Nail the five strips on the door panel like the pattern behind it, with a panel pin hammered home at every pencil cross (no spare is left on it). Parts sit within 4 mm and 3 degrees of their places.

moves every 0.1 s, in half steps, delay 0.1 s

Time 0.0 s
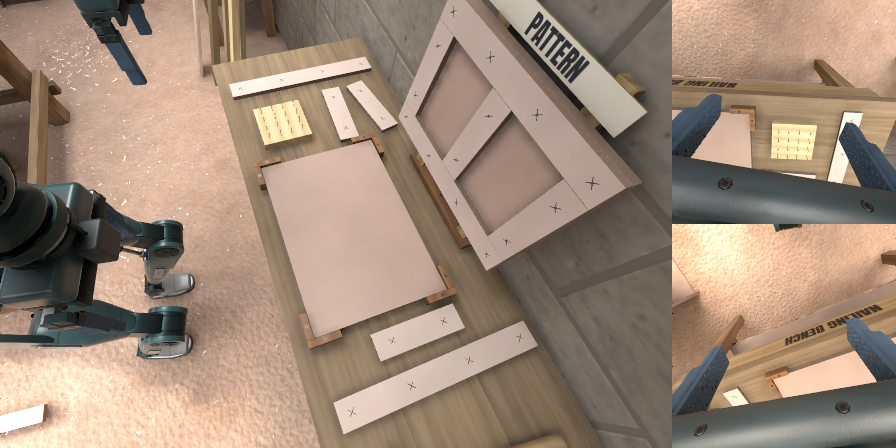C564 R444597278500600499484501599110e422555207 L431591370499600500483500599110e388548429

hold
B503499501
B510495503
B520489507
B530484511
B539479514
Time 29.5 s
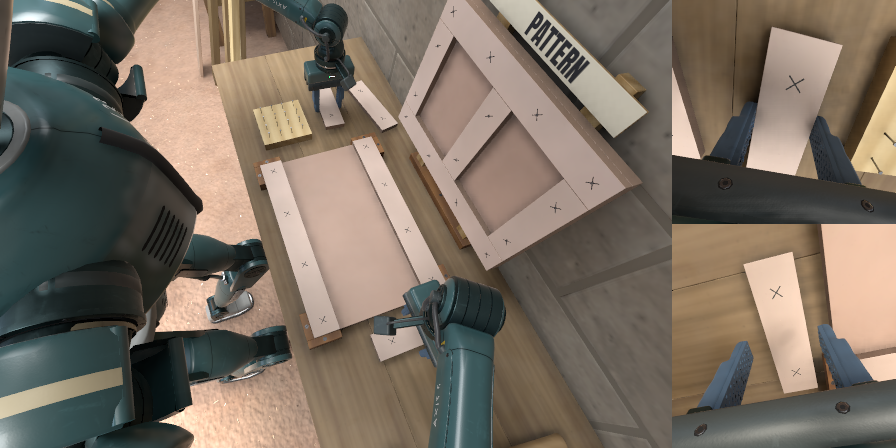C564 R548643268500600500468500595061e519575199 L507654412499600500404499471049e438573424

L507432449500482498500
L511448435500474500500e517472492
L512470429498468500500
L511488433498464500500
L511496437500462500500
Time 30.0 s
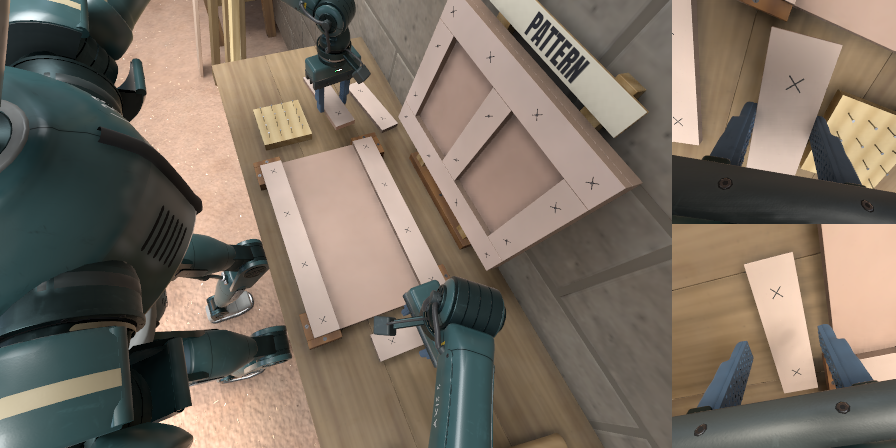C564 R548643267500600500468500595061e519575199 L510642394500600500417500445049e442568422

L511500439500464500500
L511502439500464500500
L511500439498462500500
L511500439498464500500e535490481
L511500439500464500500
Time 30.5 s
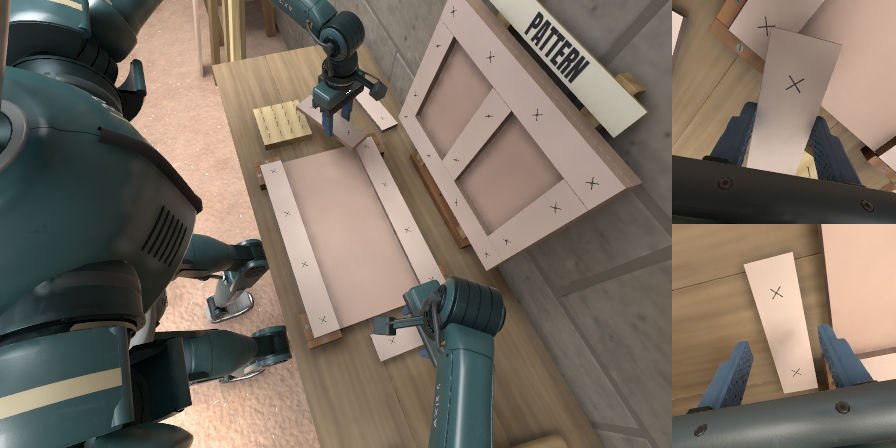C564 R548643268500600500468500595061e519575199 L513643379500600500437500422049e452567418

L509498439500464500500
L509498439498462500500
L509500439498462500500
L511500439500464500500
L511500437500464500500
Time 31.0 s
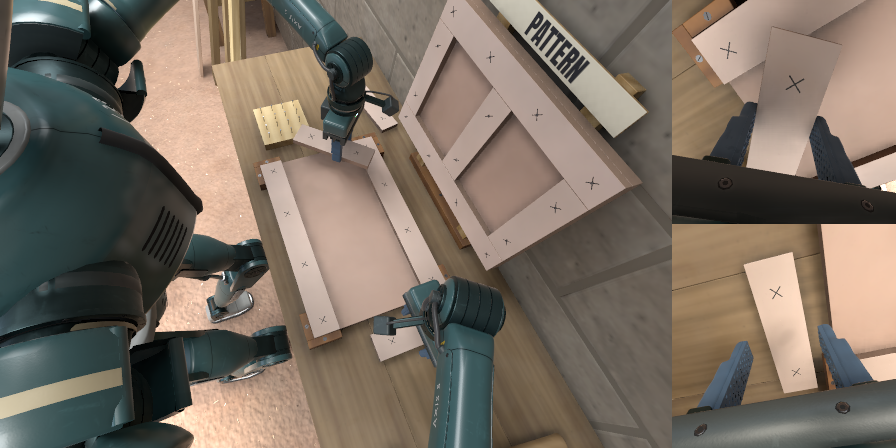C564 R548643268500600500468500595061e519576199 L516643363500600500468500405049e463565411

L511500439500464502500
L511500439498464502500
L511500439498464500500e538490461
L511500437500462500500e538492459
L509498439500462500500e536498459
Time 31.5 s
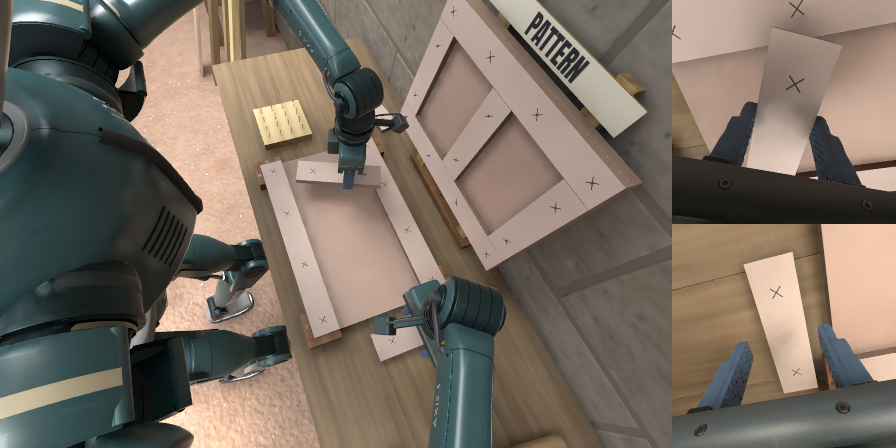C564 R548643267500600500468500595061e519575199 L519643346500600500501500400049e473564401

L509502437500464502500e537500455
L509510437499466506500
L509520435499470510500
L505522448496478512500
L503518464497486510500
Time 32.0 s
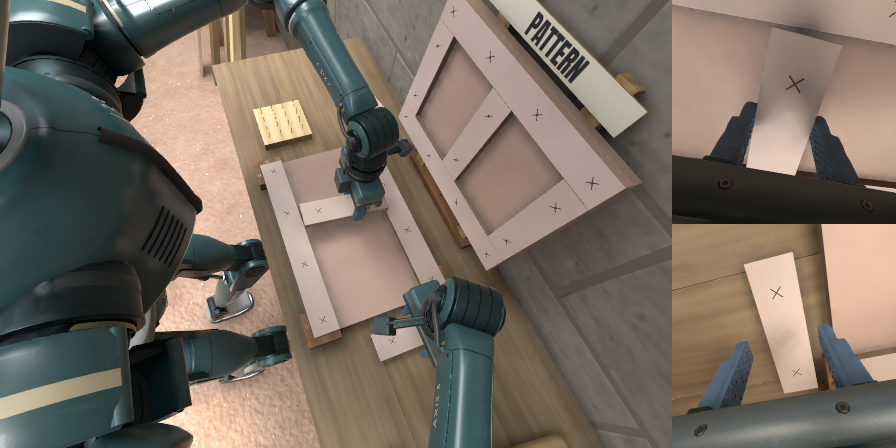C564 R548643267500600500468500595061e519575199 L521646329494600499530501405049e483567388

L501512480497492506500
hold
hold
hold
L500510502
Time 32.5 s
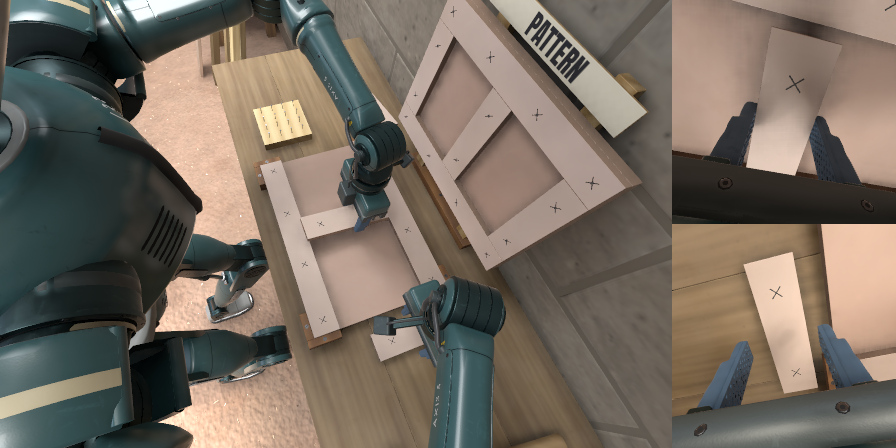C564 R548643268500600500467500595061e519575199 L521648327491600497534500406049e485569386

L500518502
L500522502502500500500
L504520503
L510514503
L514506504
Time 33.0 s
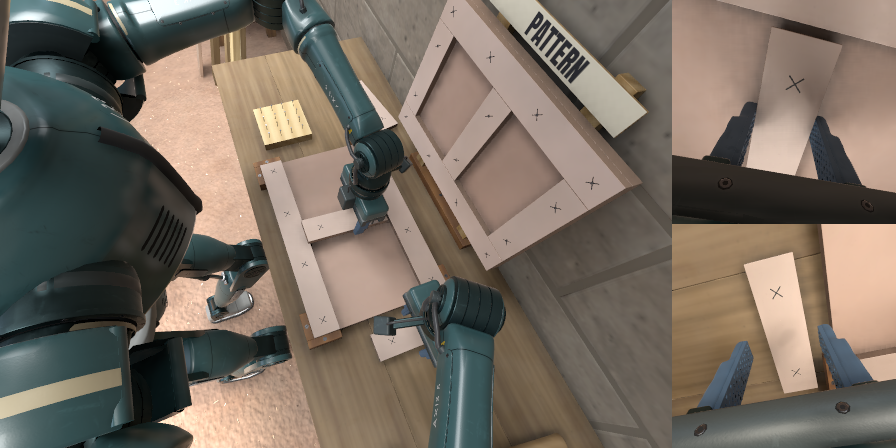C564 R548643267500600500468500595061e519575199 L522653328491600498534501406049e485572385

L512504504501500496500
L506506501503500490500
L502506500504500488500
L502506500504500488500
L500504500
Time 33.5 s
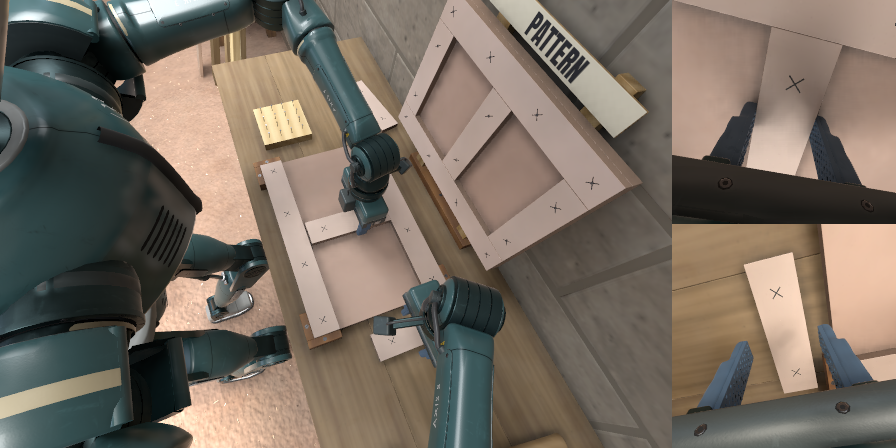C564 R548643267500600500468500595061e519575199 L523654328499600501534501406049e485571385

L498502500
hold
hold
L498500500500500500512
hold
hold
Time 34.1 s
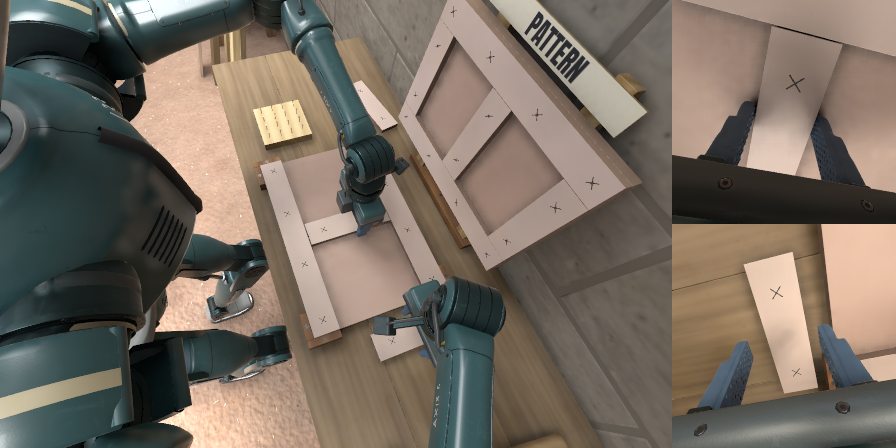C564 R548643267500600500468500595061e519575199 L523654328499600501534501406061e485571385

hold
L500496500
L500478502
L499458506500496500500
L498454532500480500500
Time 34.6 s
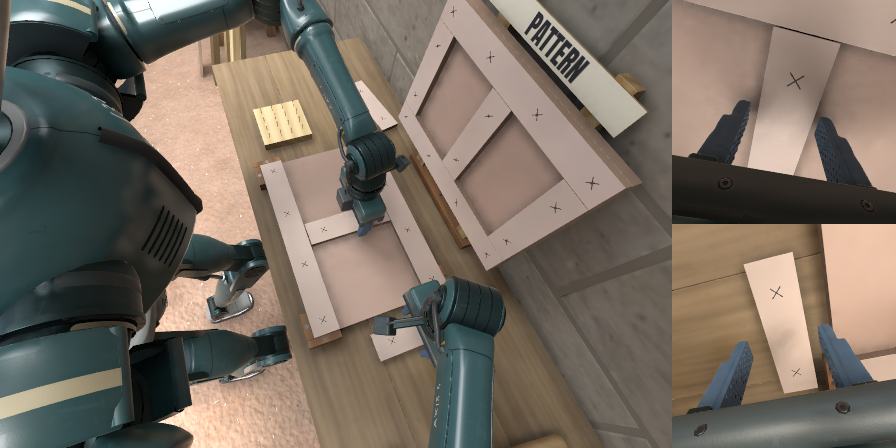C564 R548643267500600500468500595061e519575199 L523650328499600501535501406061e484568386

L495462562500464500500
L495474582500454500500
L493486590500448500500
L493492590500448500500e454486552
L497492591500448500500
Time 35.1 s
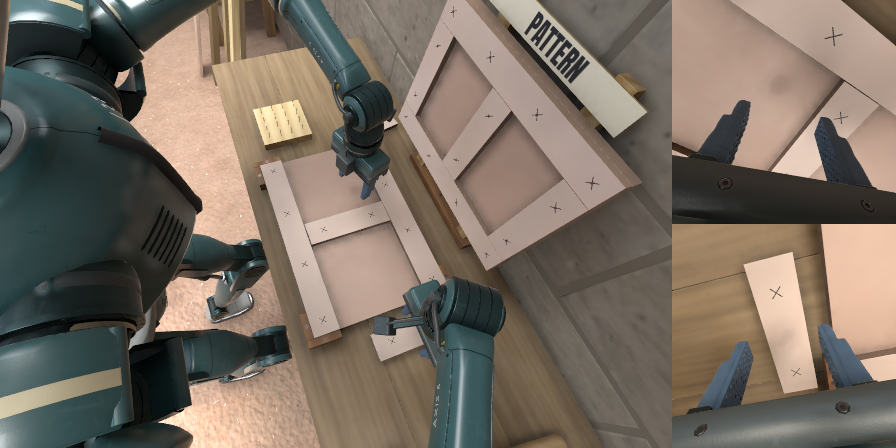C564 R548643267500600500468500595061e519575199 L521644349500600500570500428061e473563400

L499490591500448500500
L503492591500448500500
L508496590500448500500
L511498592500446500500
L515498593500448500500
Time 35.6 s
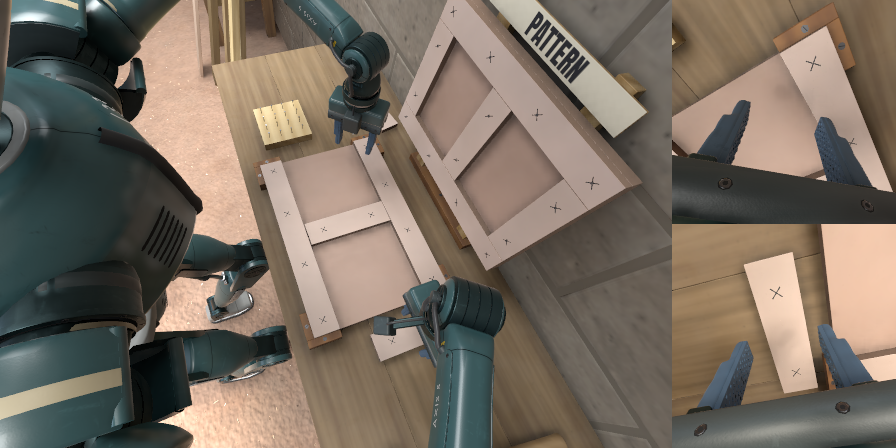C564 R548643267500600500468500595061e519575199 L523642376500600500597500475061e462563411

L517498591500448500500
L519498592500448502500
L521500592502448502500e493502505
L527502597502448500500e500500500
L527504597500450500500e504508499
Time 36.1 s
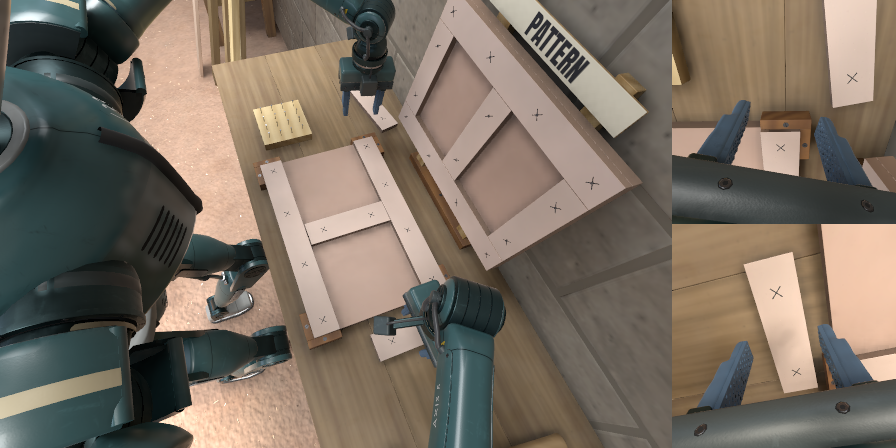C564 R548643267500600500468500595061e519575199 L528642399499600500598501520061e458564414

L527508593500456500500e511516495
L526512586502462500500e517524492
L521512568502470500500e518520490
L513510550502480500500
L508504527
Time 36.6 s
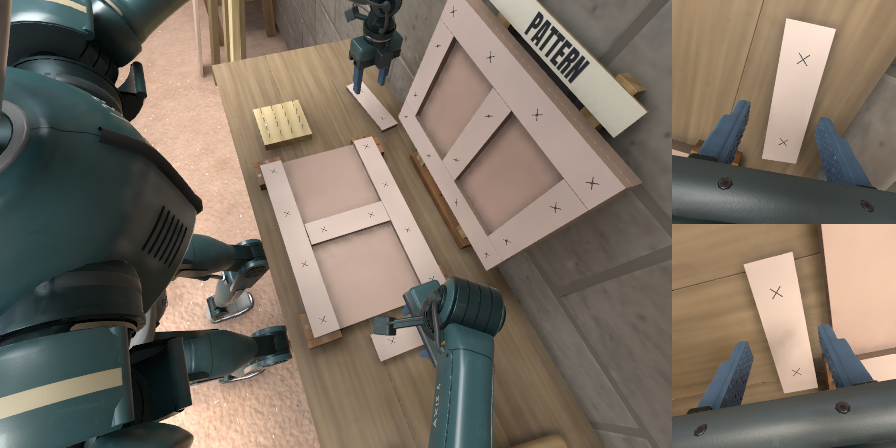C564 R548643267500600500468500595061e519575199 L533644420498600500587501550061e462569412

L503502506500498500500
hold
hold
L500520500
L500540502
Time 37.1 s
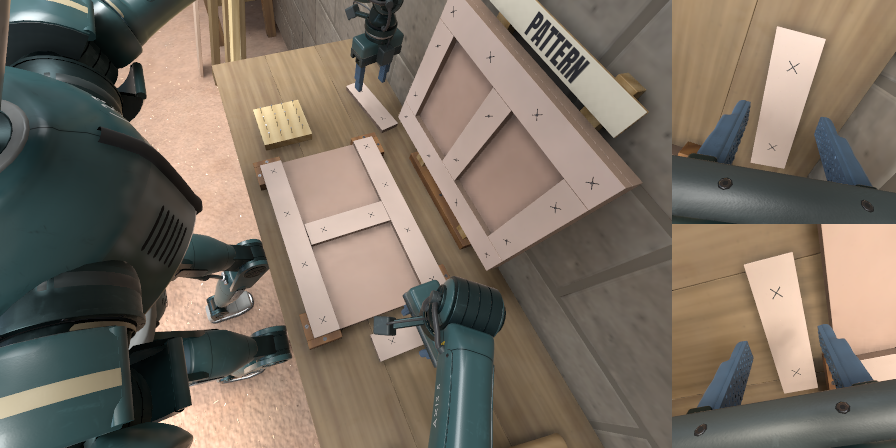C564 R548643267500600500468500595061e519575199 L534646421499600500586501551061e463571412

L500552500
L502552500
L502546500
L500534500
L500518500
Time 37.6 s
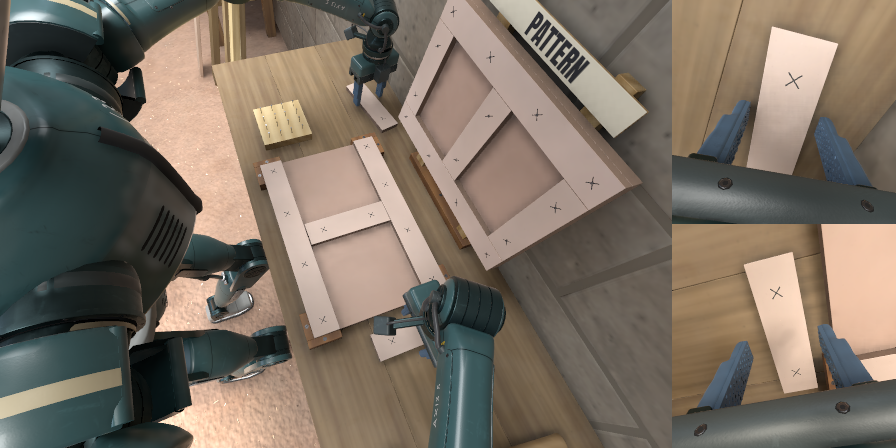C564 R548643268500600500467500595061e519575199 L534659421498600500586501551061e465577410

hold
hold
L500498500500500500477
hold
hold
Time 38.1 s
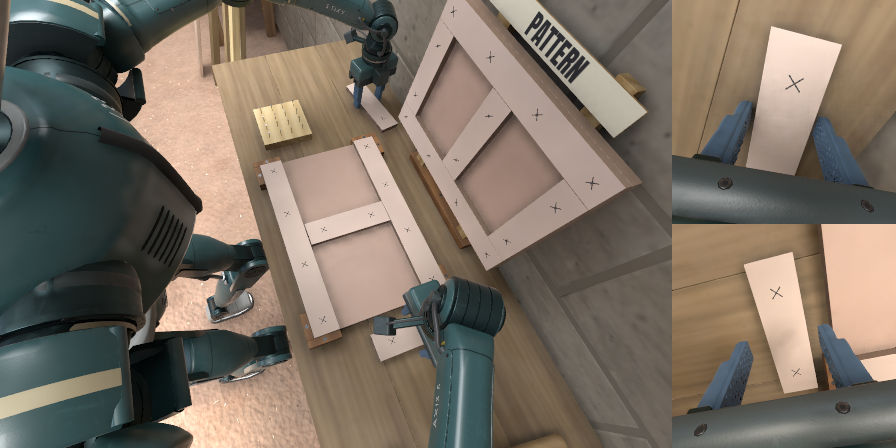C564 R548643267500600500468500595061e519575199 L534659421498600500586501551050e465578410

hold
hold
hold
L498476500
L495452495500502500500
L472438482500508498500
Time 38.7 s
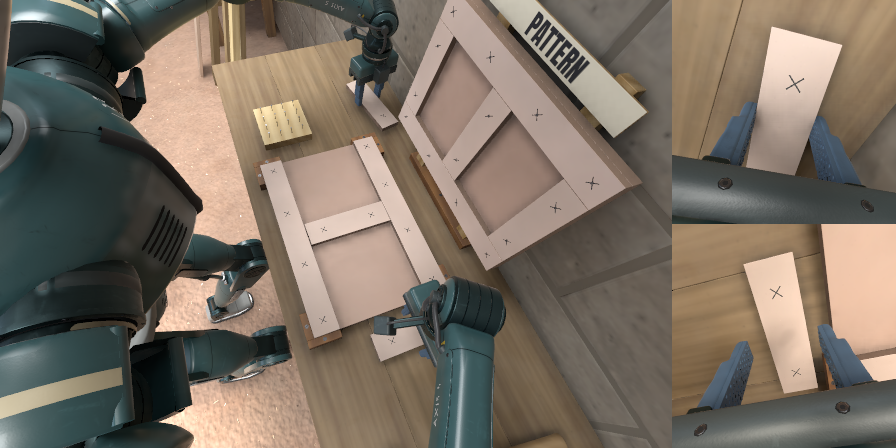C564 R548643267500600500468500595061e519575199 L533652420499600501587501550049e464575411

L448440464500514498500
L428450452500520498500
L421466444500526500500
L427482445498532502500
L442492450498536502500e455486516
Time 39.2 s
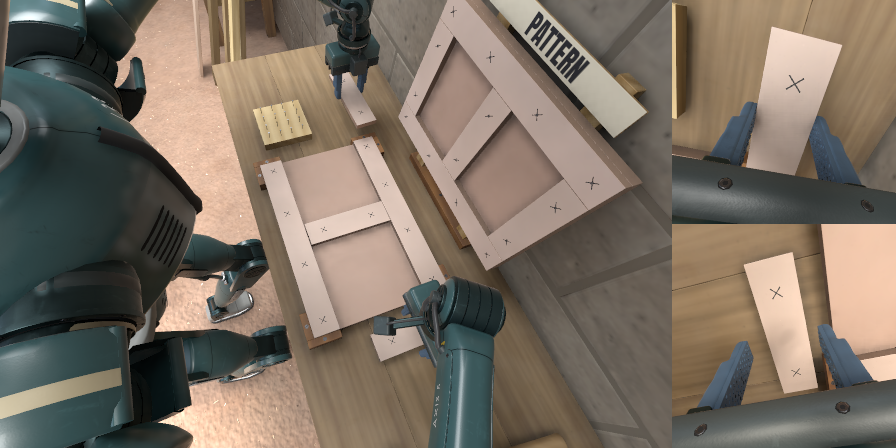C564 R548643267500600500468500595061e519575199 L515643407500600500596500528049e446565421

L452498453500538500500
L456500455502538500500
L457500458500538502500
L461500458500538502500
L465500459500538500500
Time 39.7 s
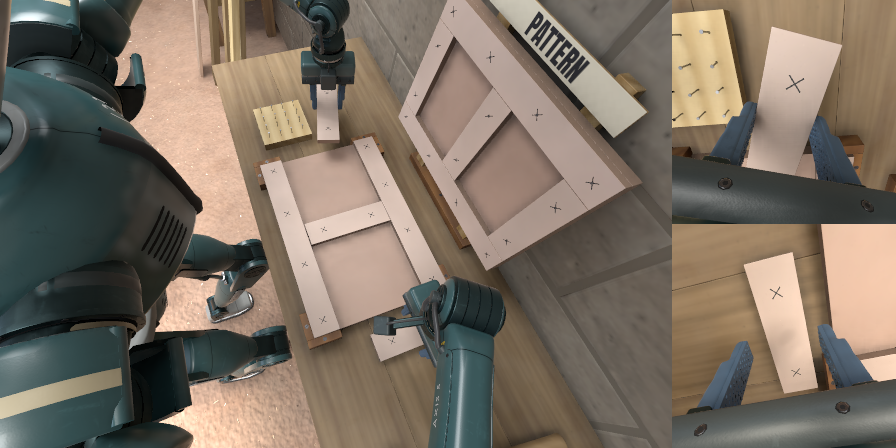C564 R548643268500600500468500595061e519575199 L504642396500600500600500496049e439564423

L469500461500538500500
L475500462500538500500
L481500463500538500500
L487500466500538502500e511492495
L490500468500538502500
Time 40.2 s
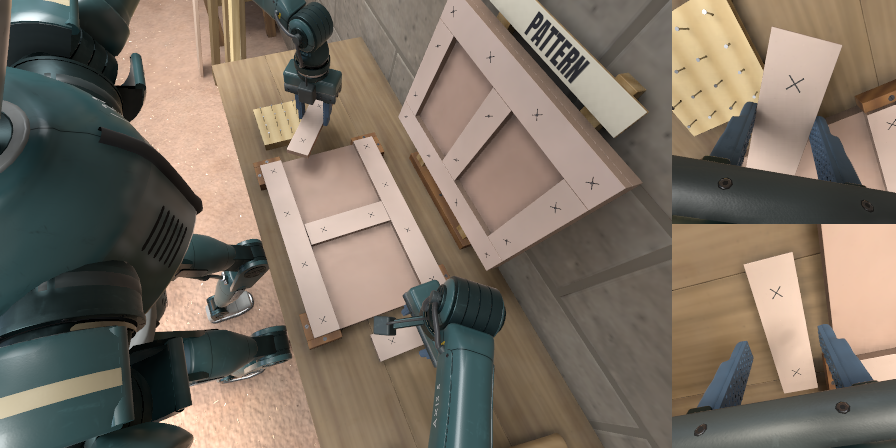C564 R548643267500600500468500595061e519575199 L498642386500600500592500461049e438564423

L496500469500536500500
L502502470500536500500
L508500473500536500500
L512500473498538500500
L514500476498538500500
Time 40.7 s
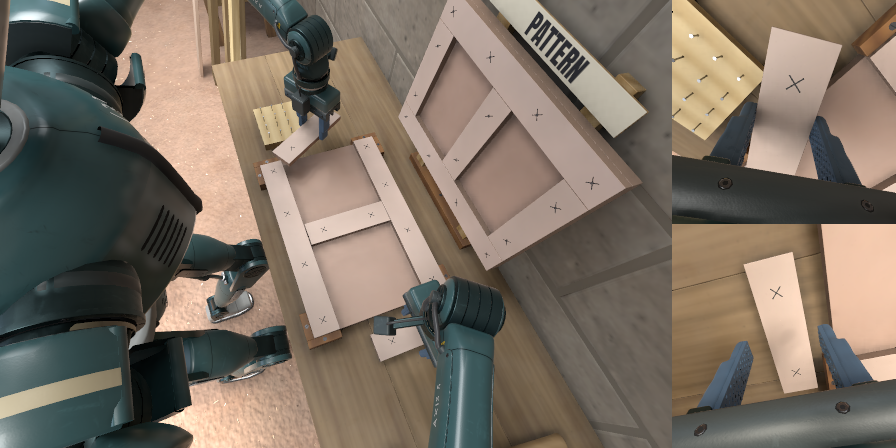C564 R548643267500600500468500595061e519575199 L499643378500600500573500432049e443563421

L515500476500538500500
L515500476500536500500
L516502474500536500500e531494484
L518510474497536504500e537494479
L517516476497532510500e541508480
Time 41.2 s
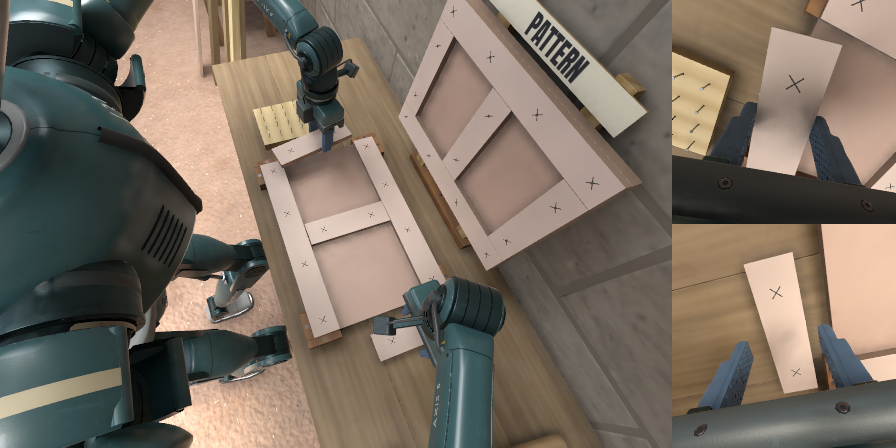C564 R548643267500600500468500595061e519575199 L504644371499600499546500411049e451562417

L517520482496524512500e539516481
L512520488497514510500e531512484
L505512493497506506500
hold
L500500500500500500500
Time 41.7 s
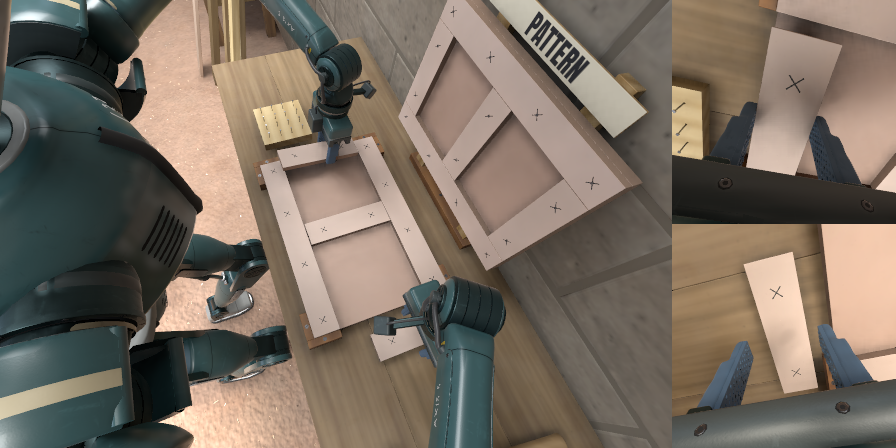C564 R548643267500600500468500595061e519575199 L506648368491600498534501406049e458565414

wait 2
L500508500
L500518500
L500522500
L502520500
L510512503
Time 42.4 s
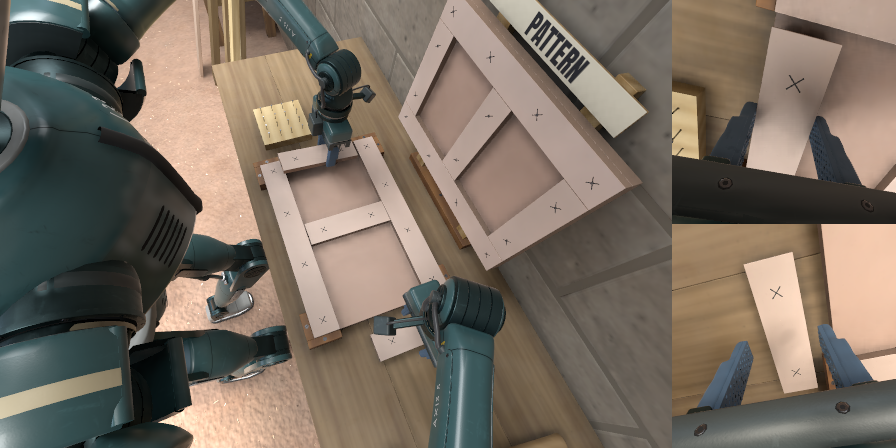C564 R548643267500600500468500595061e519575199 L506651368491600498534501406049e459567414

L515506506
L512504504501500496500
L504506501503500492500
L502506500504500488500
L502506500504500488500
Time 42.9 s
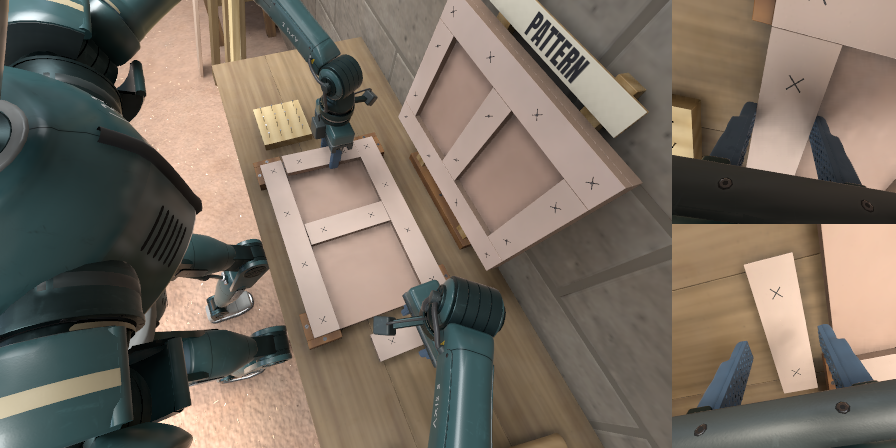C564 R548642267500600500467500595061e519575199 L508653369495600499534501406049e459568414

L500504500
L498502500
hold
hold
hold
L500502500500500500512
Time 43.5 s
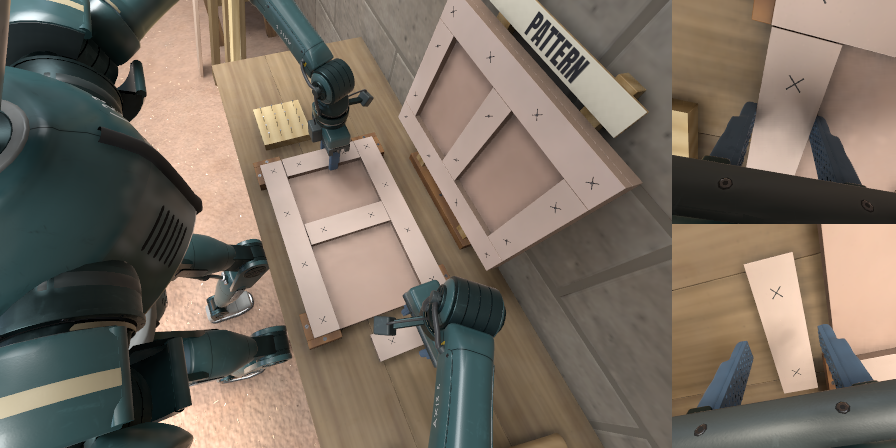C564 R548643267500600500468500595061e519575199 L508654369499600500534501406049e458568414

hold
hold
L500500500
L498486500
L498464500
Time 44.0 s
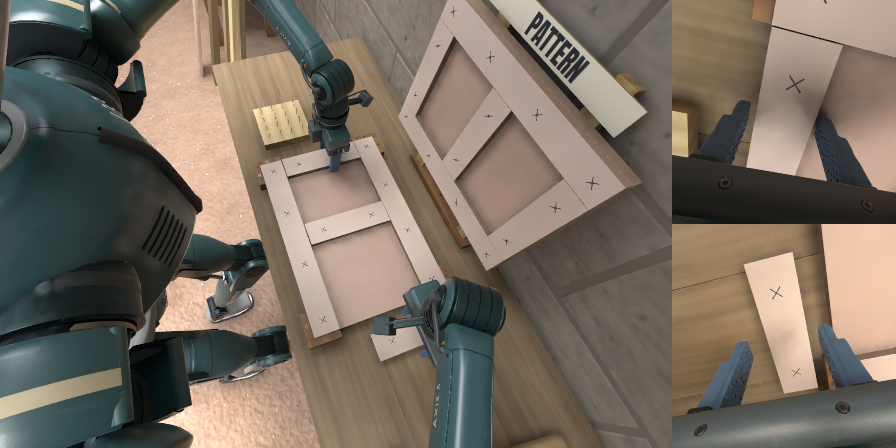C564 R548643267500600500468500595061e519575199 L508654369499600500534501406061e458567415

L499450504499510496500
L497450508496526487500
L494458511495538481500
L494470511493544477500e440492528
L494476513493546477500
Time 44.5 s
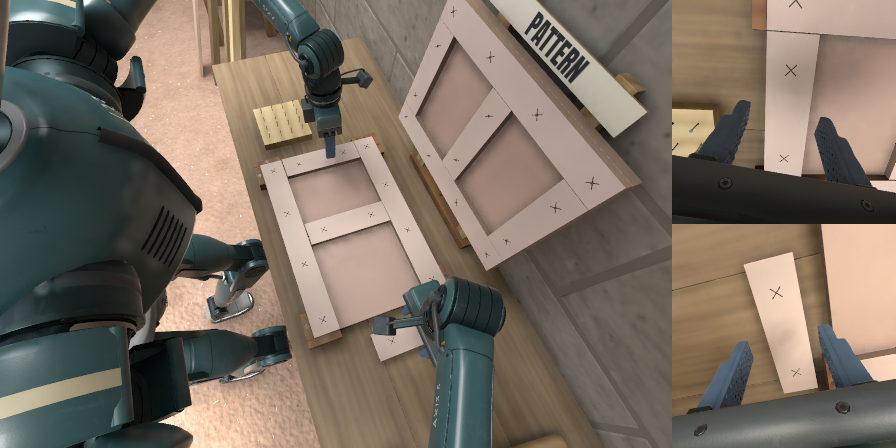C564 R548643268500600500467500595061e519575199 L507642371511599495509494401061e447564420

L492478513491546477500
L492478511491544477500
L490476513491544475500
L490476513489544474500
L488474514488544472500
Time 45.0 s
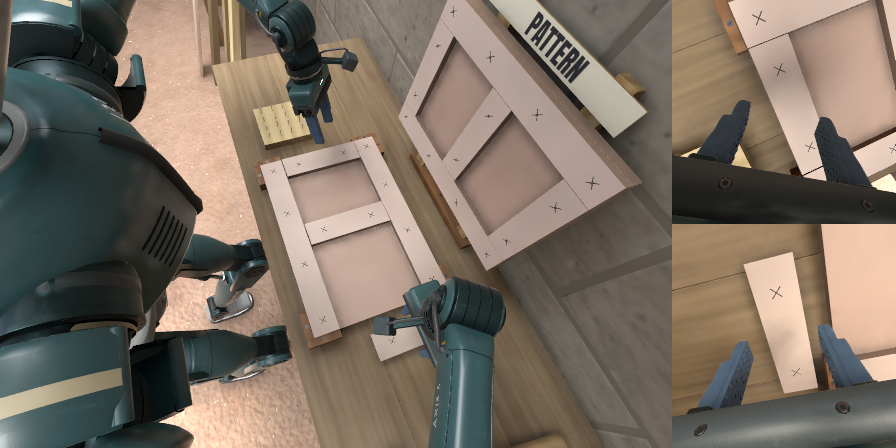C564 R548643267500600500468500595061e519575199 L505636374528593478466489407061e428568426

L488472514486542470460
L486470516486540470460
L485470518484538469460
L483470518482536467461
L481468518479534465500
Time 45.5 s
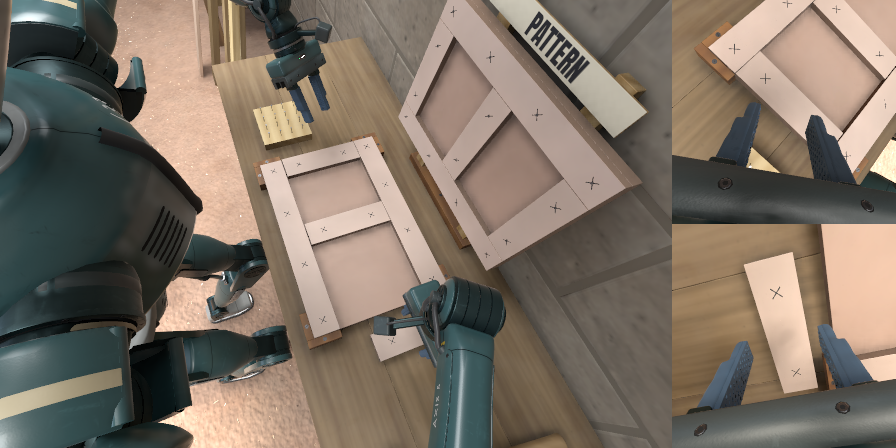C564 R548643267500600500468500595061e519575199 L501628378541578452432492427034e407575427

L481466520478530467500
L486470516482526471500
L488476512485520476500
L491486507490512484500
L495494503
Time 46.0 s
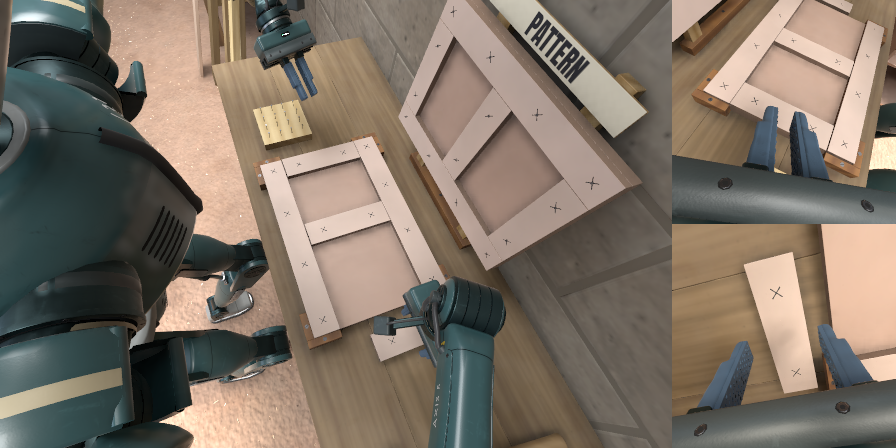C564 R548643267500600500468500595061e519575199 L497620383546558433418500443013e397578425

hold
hold
hold
R500520500
R500540500
R500550500
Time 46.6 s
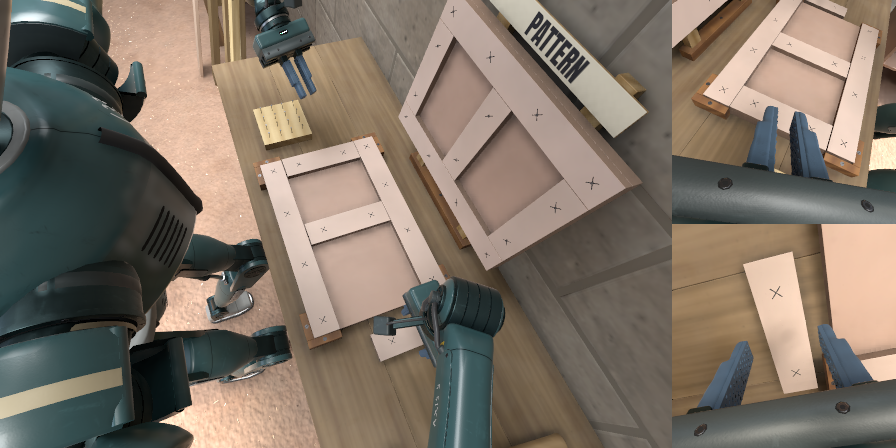C564 R548646267500600500468500595061e520577200 L497620383546558433418500443013e397578425

R502550502
R502544500
R502534500
R500518500
R500506500
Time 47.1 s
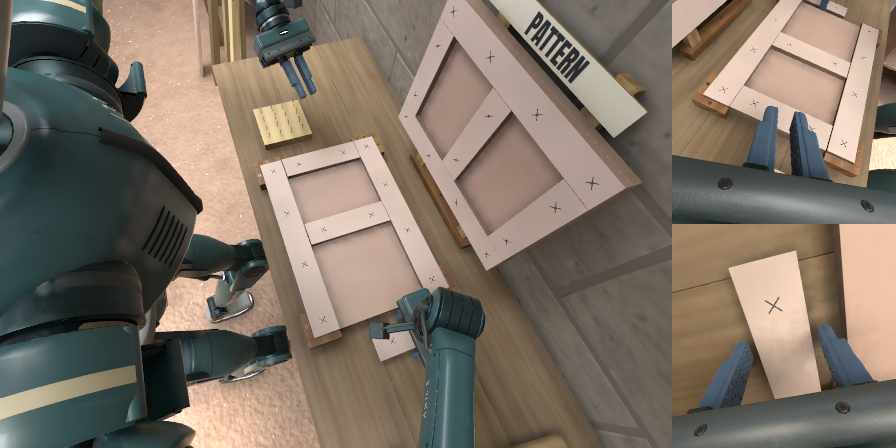C564 R548657268500600500467500595061e521581201 L497620382546558433418500443013e397578425

hold
R500500500500500500477
hold
hold
hold
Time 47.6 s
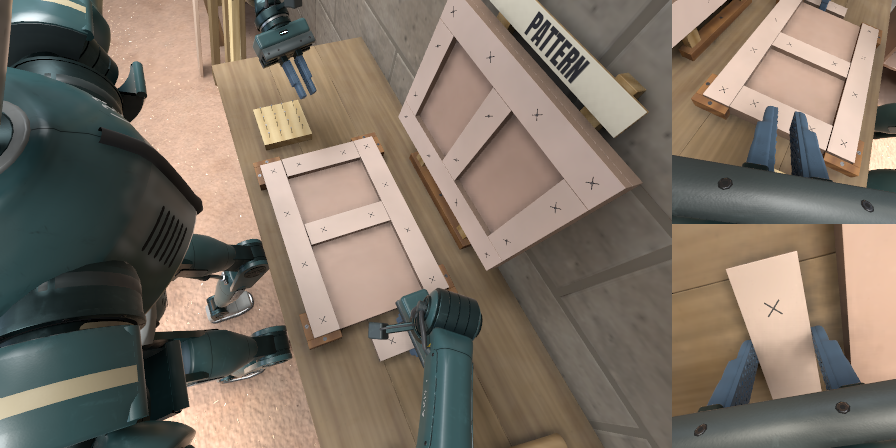C564 R548657268500600500468500595049e521581201 L497620382546558433418500443013e397578425

hold
hold
R500478500
R498456500
R493436507
R482432516
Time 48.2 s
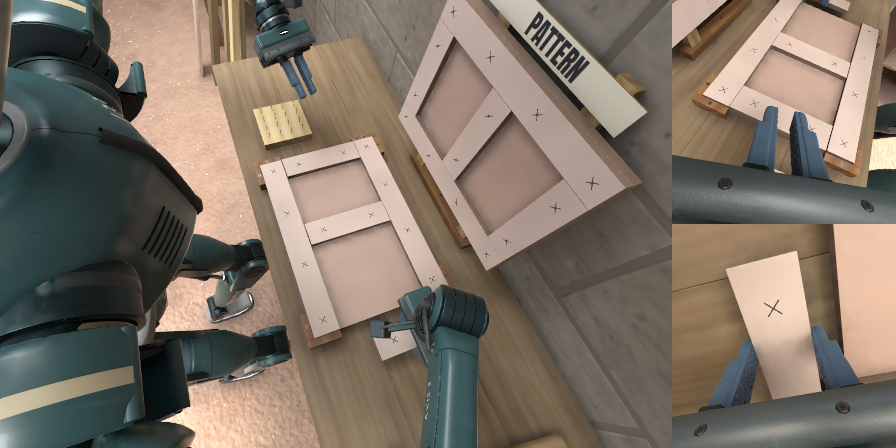C564 R547649268500600500467500595049e520578200 L497620382546558433418500443013e397578425

R459452535e507476511
R438478552e516486527
R433500557501498496500e520496533
R440510550503498492500
R461516533505500491500
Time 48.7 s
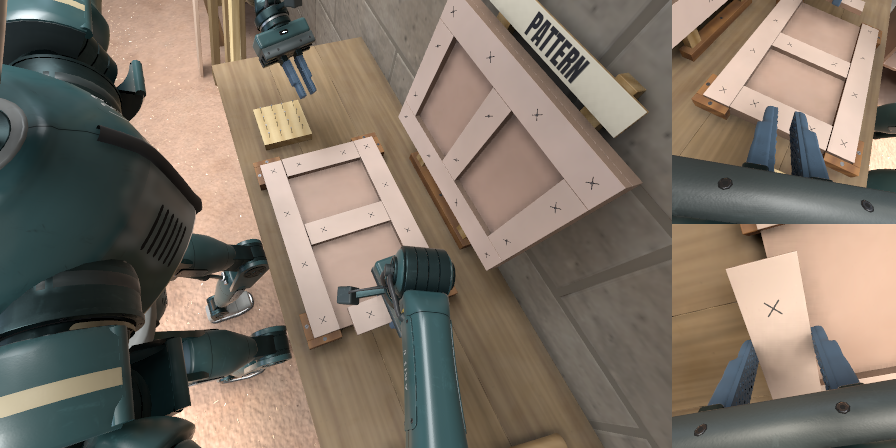C564 R533644280504600500467501594049e524576207 L497621382546558433418500443013e398577425

R486516516505502491500
R497510506503502494500
R498504502
hold
hold
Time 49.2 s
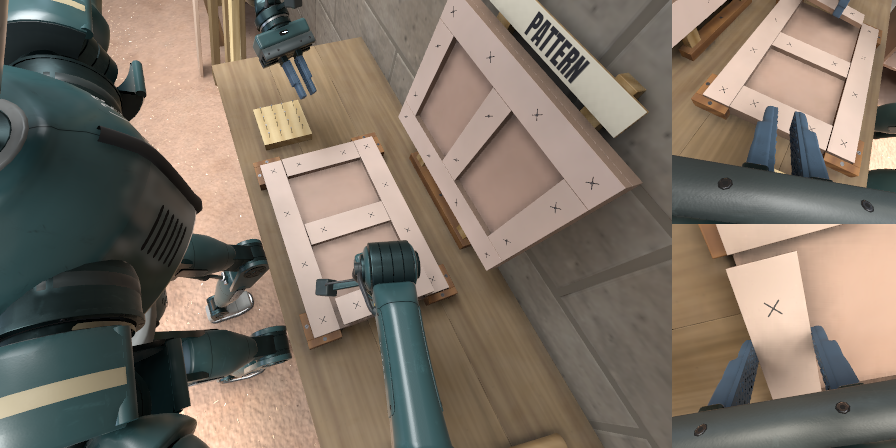C564 R531646282508600502468501595049e524577208 L497620382546558433418500443013e398577425

R502508500
R502518500
R500522500
R498520500
R492512497
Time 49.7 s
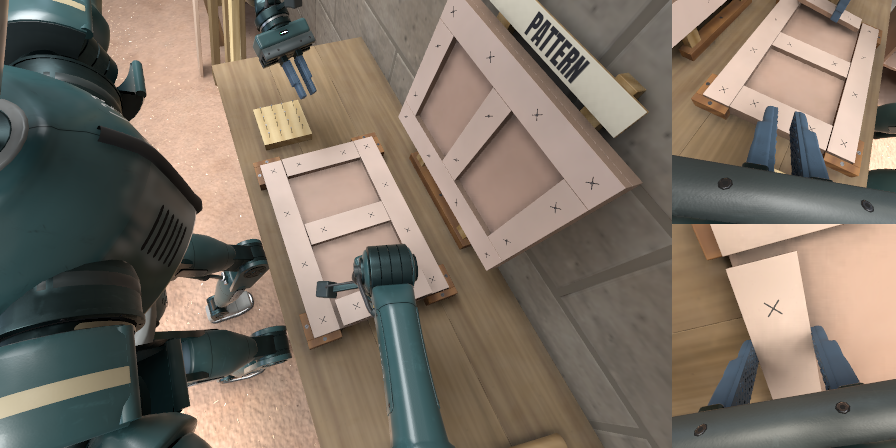C564 R531650282508600502468501595049e524579208 L497620382546558433418500443013e398577425

R487506494
R489506494499500504500
R494506497497500508500
R496508499494500511500
R498508500496500512500
